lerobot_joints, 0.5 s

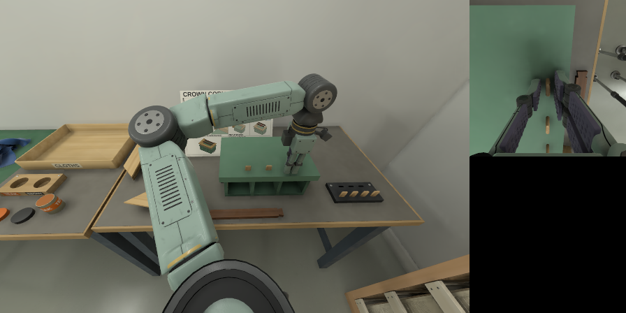R joints -28 105 75 113 70 98 6, 595 -222 952, 1 0 -100, -100 7 -1, 20. Torso joints 616. Base. Camera 238 -7 1350, 72 -6 -69, -8 -100 0
{"j1.pos": -28.1, "j2.pos": 105.2, "j3.pos": 74.7, "j4.pos": 112.5, "j5.pos": 70.5, "j6.pos": 97.5, "j7.pos": 5.9, "grip.pos": 16, "t1.pos": 615.7, "forward.pos": 0.0, "left.pos": 0.0, "turn_left.pos": 0.0}

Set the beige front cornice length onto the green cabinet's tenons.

{"j1.pos": -33.6, "j2.pos": 108.8, "j3.pos": 68.0, "j4.pos": 114.3, "j5.pos": 70.1, "j6.pos": 97.4, "j7.pos": 2.3, "grip.pos": 17, "t1.pos": 615.8, "forward.pos": 0.1, "left.pos": 0.0, "turn_left.pos": 0.0}
